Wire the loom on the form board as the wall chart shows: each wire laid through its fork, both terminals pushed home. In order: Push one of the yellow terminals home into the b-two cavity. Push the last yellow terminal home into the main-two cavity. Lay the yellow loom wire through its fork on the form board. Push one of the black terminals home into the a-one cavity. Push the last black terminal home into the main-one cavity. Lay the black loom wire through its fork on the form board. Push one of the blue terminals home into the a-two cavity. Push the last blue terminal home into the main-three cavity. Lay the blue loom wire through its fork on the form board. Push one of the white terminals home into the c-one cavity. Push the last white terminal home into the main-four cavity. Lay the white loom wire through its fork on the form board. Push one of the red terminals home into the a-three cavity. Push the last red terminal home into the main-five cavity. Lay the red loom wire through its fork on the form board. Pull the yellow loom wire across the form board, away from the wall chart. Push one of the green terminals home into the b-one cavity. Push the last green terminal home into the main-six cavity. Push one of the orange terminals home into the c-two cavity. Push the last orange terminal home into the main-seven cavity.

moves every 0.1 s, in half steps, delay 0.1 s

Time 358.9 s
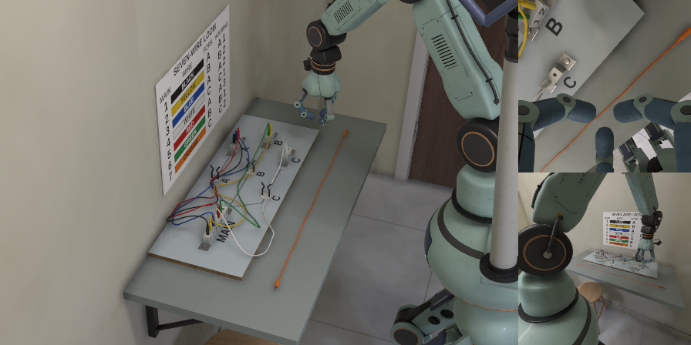C538 R542787677498600500599502484020t500482633i516509633m484509632e581665627

R571510584500522497500
R564530575502518499500
R554554563502510499500
R544578552502504499500
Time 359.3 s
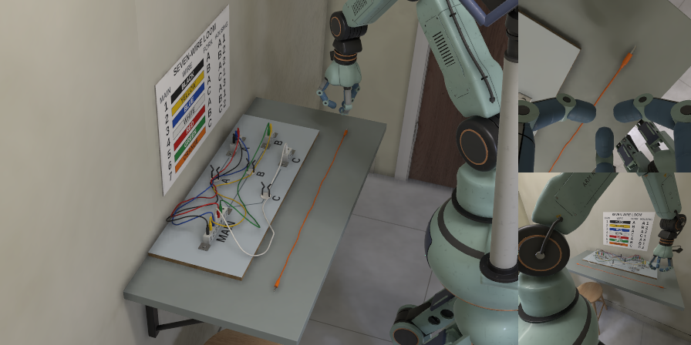C538 R557792694499600500595501470020t500482633i516509633m484509632e586669638

R537588542502502499500
R522558524
R506518505
hold
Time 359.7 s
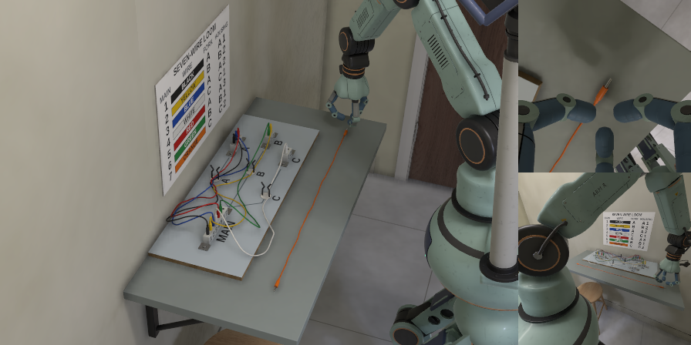C538 R563806702500600499595500468020t500482633i516509633m484509632e586679649

hold
R497526500
R496550498
R496548498
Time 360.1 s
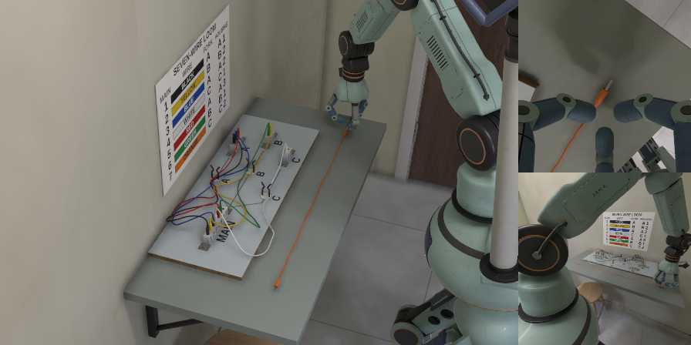C538 R563810701500600500595500468020t500482633i516509633m484509632e585680650

R497534500
R499524498
R500518500
R500512500
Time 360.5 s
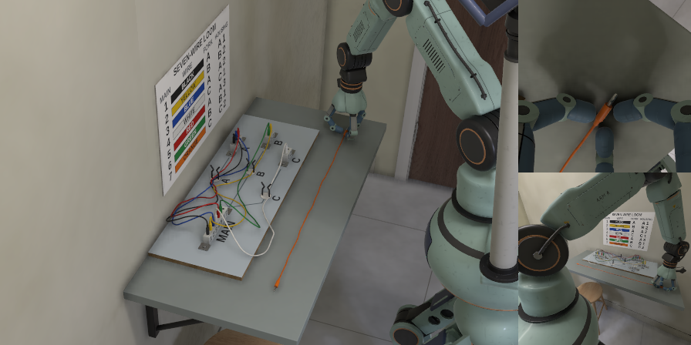C538 R562817701500600500595500468020t500482633i516509633m484509632e583686653

hold
hold
Rt500504500i496498500m504498500
hold
Rt500504500
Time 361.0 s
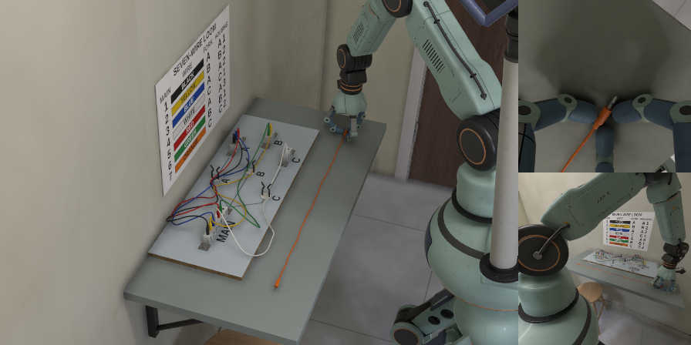C538 R562818701500600500595500468016t500485632i514508632m486508632e583686653

Rt500503501i496498501m504498501
Rt500503501m504498501
Rt500498500i501500500m504497500
Rm504497500
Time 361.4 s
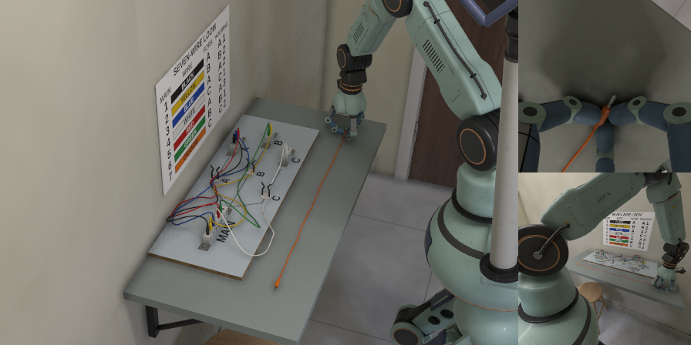C538 R562818701500600500595500468009t500487633i510507633m490507633e583686653

Rt500498500m504497500
Rt500501500i499499500m500499500
Rt500504499i496498498m501499498
Rt500504498i495497497m502498497
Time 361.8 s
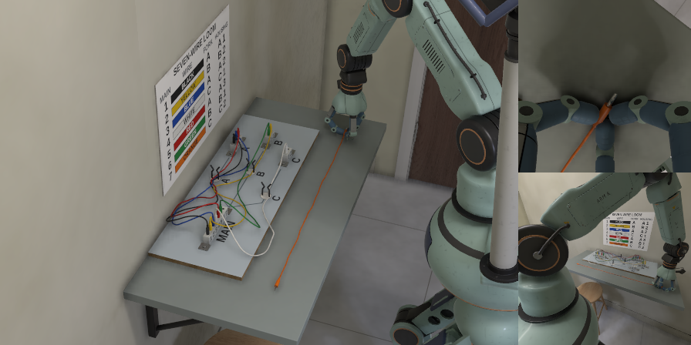C538 R562818701500600500595500468008t500486632i511507632m493505632e583686653

R500502500i497498498
R499494498499498498500
R499480498499490498500
R492474496500474493500
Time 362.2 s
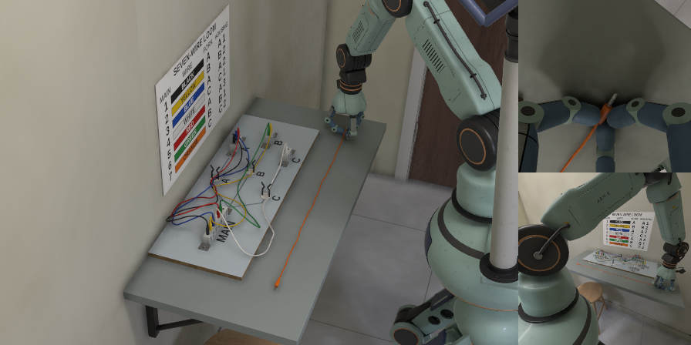C538 R562817701500600500595499470006t500487632i509506631m493505631e583686653

R487478492498452487500t500504498i498497498m503496497
R482486488496434481500i497496498m504496497
R478492486494422477500
R476494487491416477500t500505498m504495497
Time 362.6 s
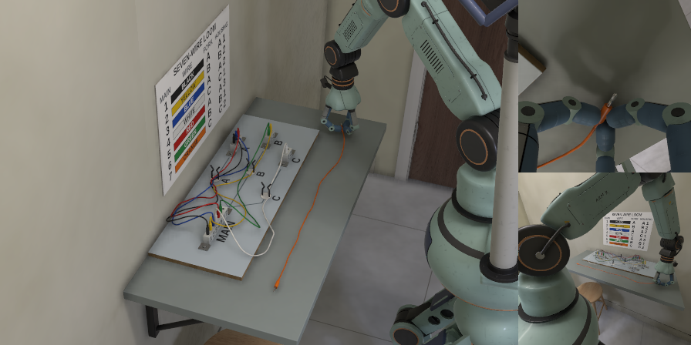C538 R559813699512599500599489510005t500487632i509506631m493505631e580685650

R478494486487416475500
R477494484484418474500
R477494484482420474500
R478496486480426475500t500505497i497495497
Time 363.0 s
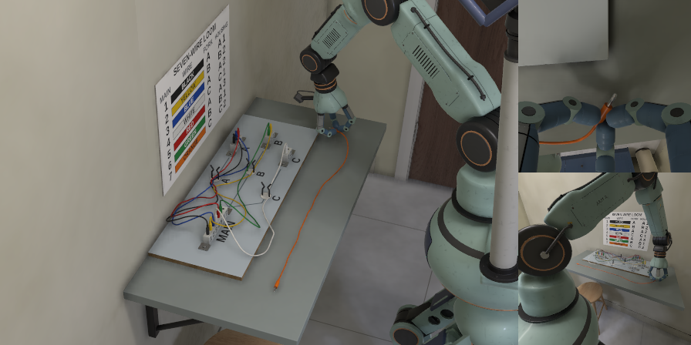C538 R555811696529596504569476568005t500487632i508506631m493505632e573688647

R479502490481436479500
R479510495487454485500
R482520498493476490500
R484520501497490495500
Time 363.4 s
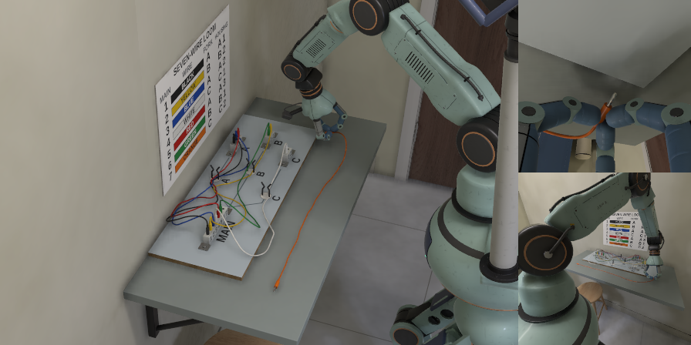C538 R550812694540591508531478593005t500487632i508506631m493505632e566692644

R482508505
R481498504500498503500
R481496501499498508500
R478492500498496518500t500506497i495496496m507496495
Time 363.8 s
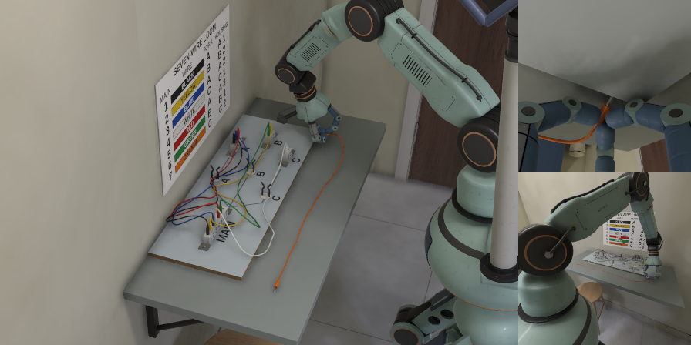C538 R547814695540591508527480594005t500487632i507506632m493505632e564696645

R481490501495494528500
R487490502491492536500
R490488507489490540500
R491488511492490537500t500504497i498499498m506495495
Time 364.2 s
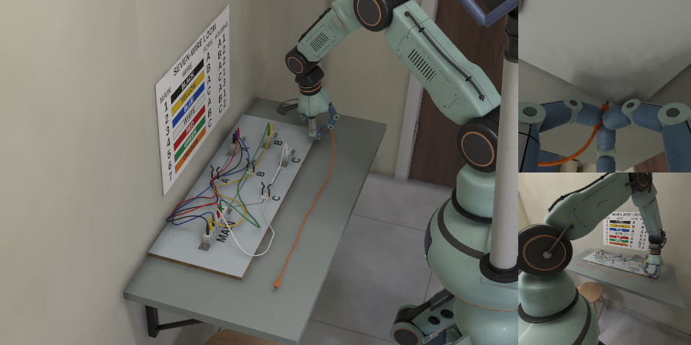C538 R543812695519598504526491596003t500488632i506503630m493506632e568690644

R489490512492492530500t500504497i497499498m506494495
R491478509494494519500t500503498i499500499m504495496
R496454505497496509500
R498452501t500504498m505495496
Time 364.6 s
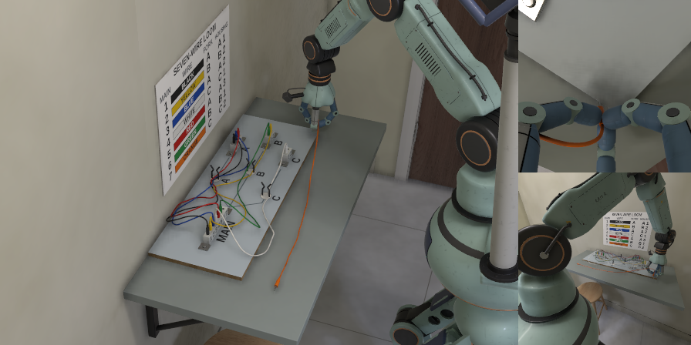C538 R540807697501600500521500598003t500488632i506503630m493506633e575685646

R500476500
hold
hold
hold
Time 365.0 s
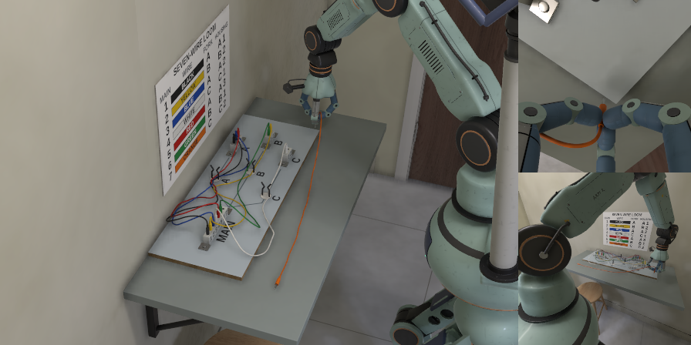C538 R540802697500600500520500598003t500489632i507503630m493506633e576681644

hold
hold
hold
hold
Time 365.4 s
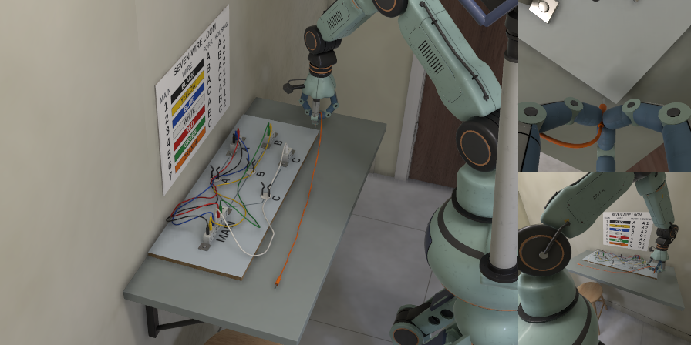C538 R540802697500600500520500598003t500489632i507503630m493506633e576681644

hold
hold
hold
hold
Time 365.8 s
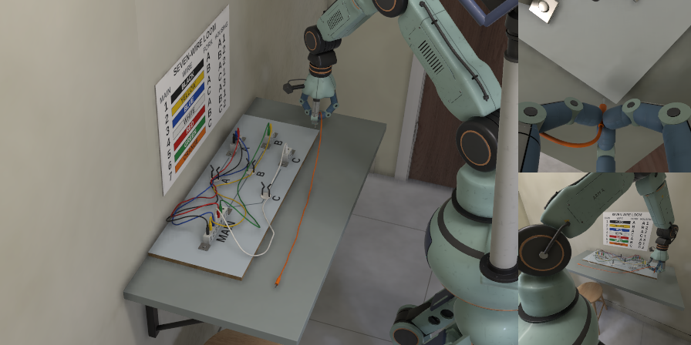C538 R540802697500600500520500598003t500489632i507503630m493506633e576681644

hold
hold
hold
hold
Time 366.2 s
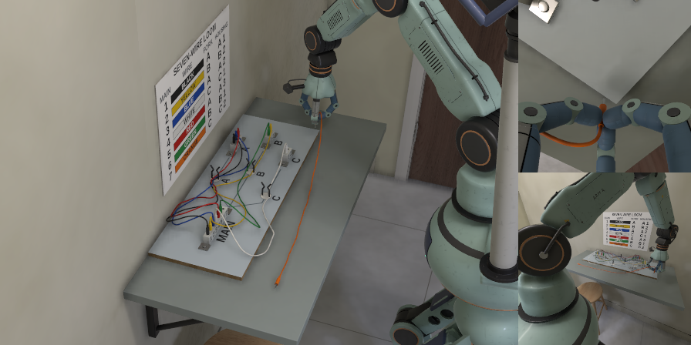C538 R540802697500600500520500598003t500489632i507503630m493506633e576681644

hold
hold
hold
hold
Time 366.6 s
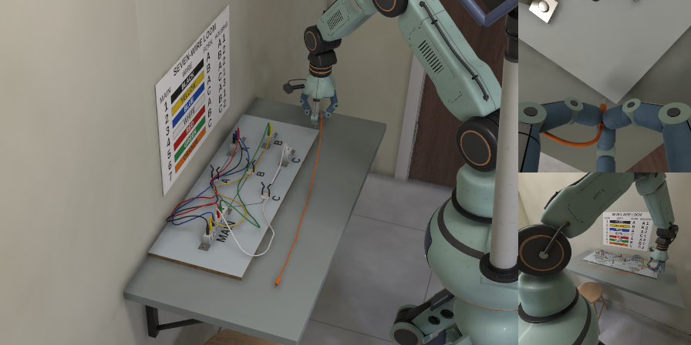C538 R540802697500600500520500598003t500489632i507503630m493506633e576681644

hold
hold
R487462485500504500500t500504497i497499498m506495495
R473428468500510500500t500505497i496498497m507494494
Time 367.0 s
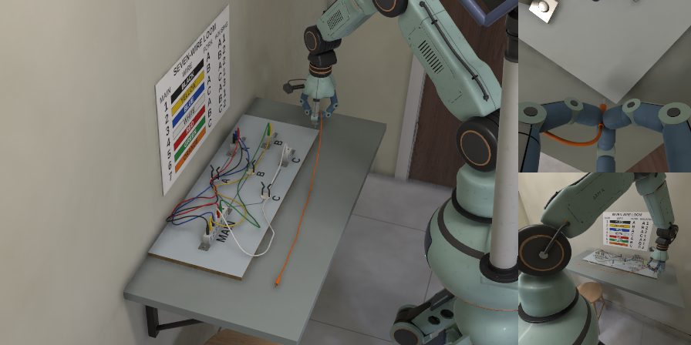C538 R540802696500600500521500598003t500489632i507503630m493506633e576681644

R464432452500526500500i495498497
R459458445500544500500t500506496i494497496m509493493
R452478438500562500500t500507495m510493492
R449494433499574498500t500508495i492496495m511492491
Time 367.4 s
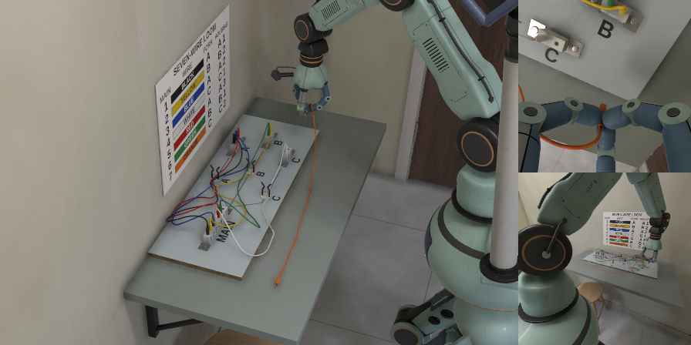C538 R532789686499600501545500589003t500489632i507503630m493506633e577673635

R449502433499578498500
R453506443500574500500
R463518465500560500500i492496494
R476528487500540500500
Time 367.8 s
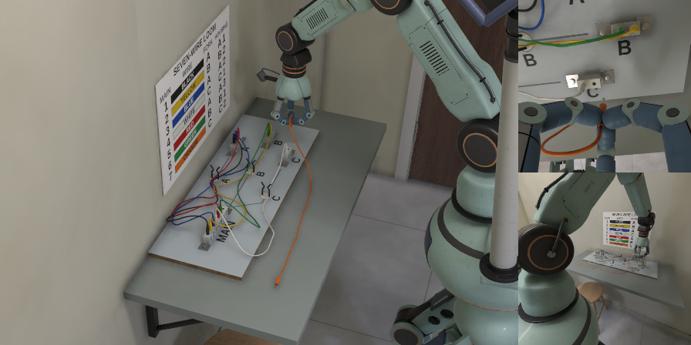C538 R521790672500600501586500551002t500489632i506503631m493506633e572672628

R487520499498520501500
hold
R500500500
hold
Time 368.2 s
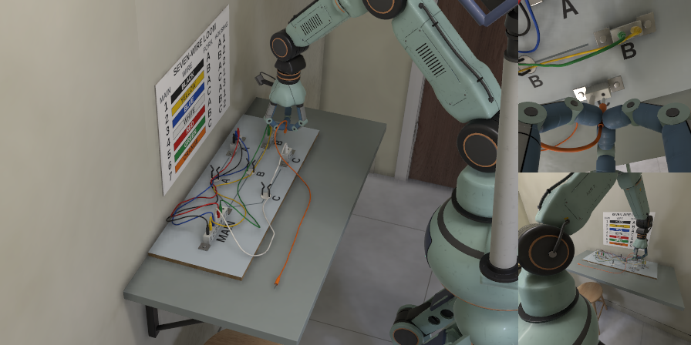C538 R519793672500600500592500539002t500489632i506503630m493506633e569675629

hold
hold
hold
hold
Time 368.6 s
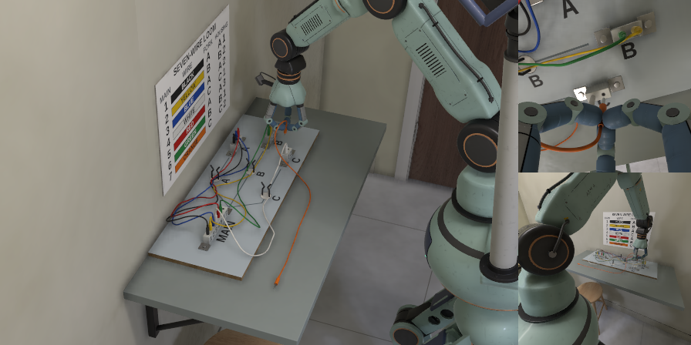C538 R519793672500600500592500539002t500489632i506503630m493506633e569675629

hold
hold
hold
hold
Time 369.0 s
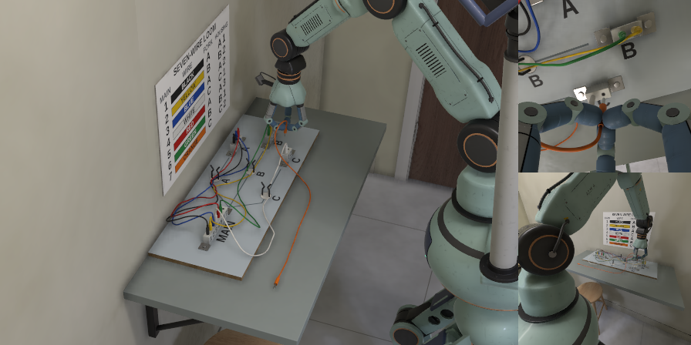C538 R519793672500600500592500539002t500489632i506503630m493506633e569675629

hold
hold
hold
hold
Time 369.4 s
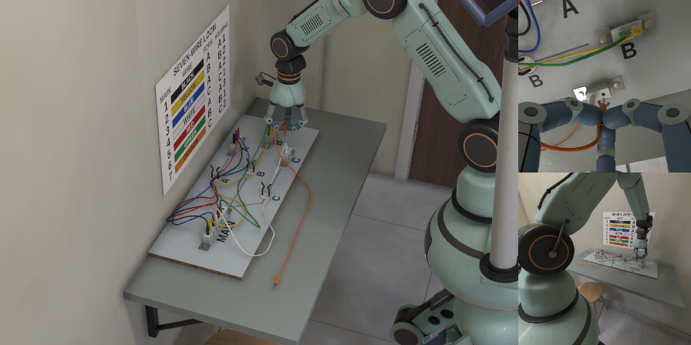C538 R519793672500600500592500539002t500489632i506503630m493506633e569675629

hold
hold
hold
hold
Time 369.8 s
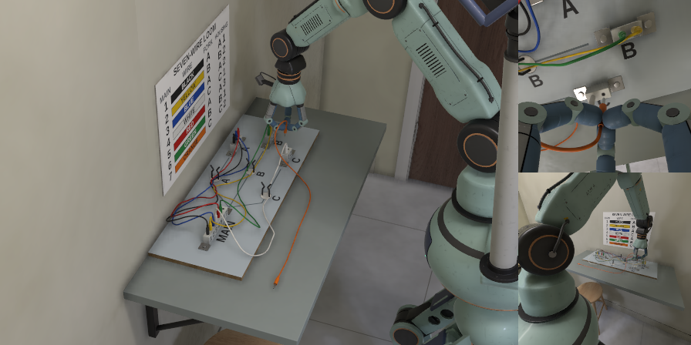C538 R519793672500600500592500539002t500489632i506503630m493506633e569675629

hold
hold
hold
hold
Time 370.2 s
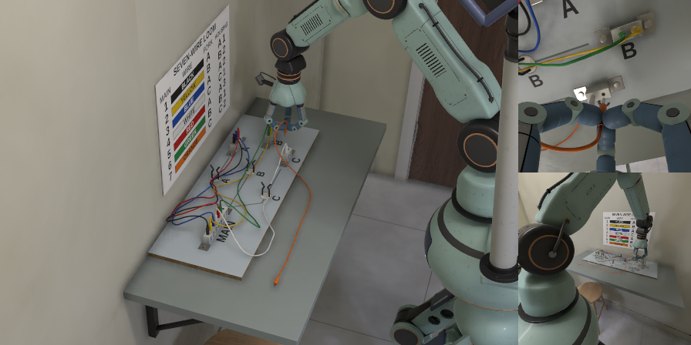C538 R519793672500600500592500539002t500489632i506503630m493506633e569675629

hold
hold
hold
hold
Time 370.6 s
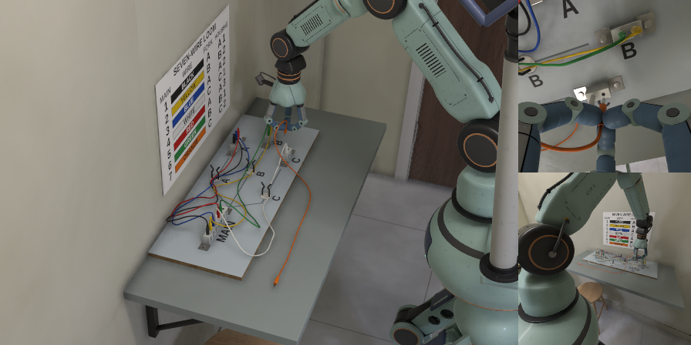C538 R519793672500600500592500539002t500489632i506503630m493506633e569675629

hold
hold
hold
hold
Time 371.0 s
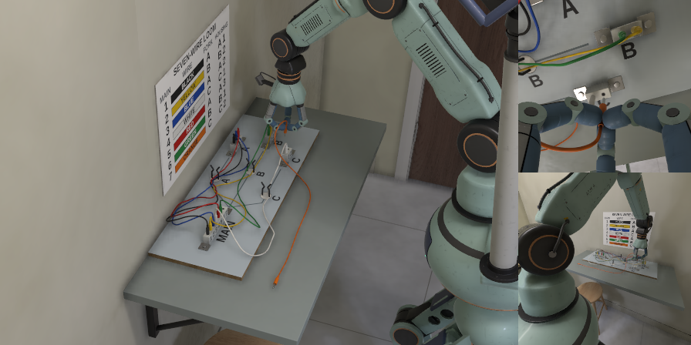C538 R519793672500600500592500539002t500489632i506503630m493506633e569675629

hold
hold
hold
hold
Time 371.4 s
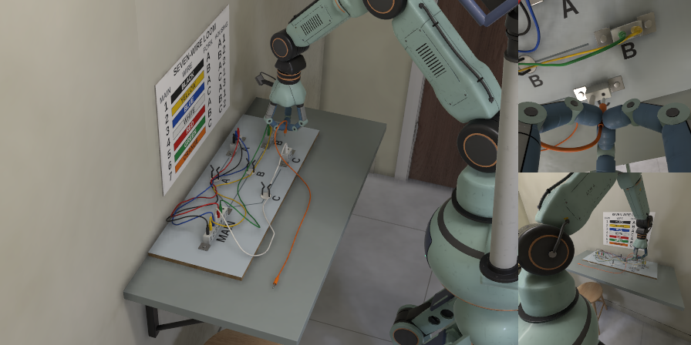C538 R519793672500600500592500539002t500489632i506503630m493506633e569675629

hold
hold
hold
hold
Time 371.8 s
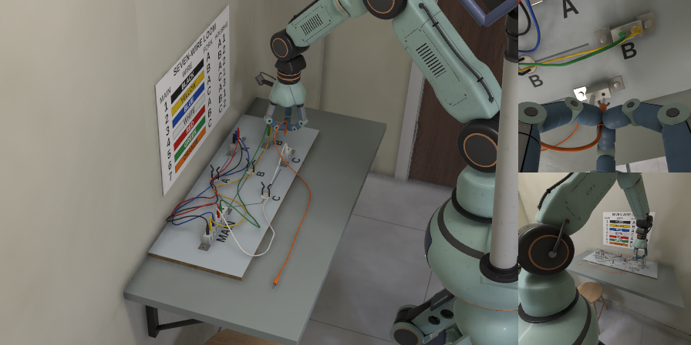C538 R519793672500600500592500539002t500489632i506503630m493506633e569675629

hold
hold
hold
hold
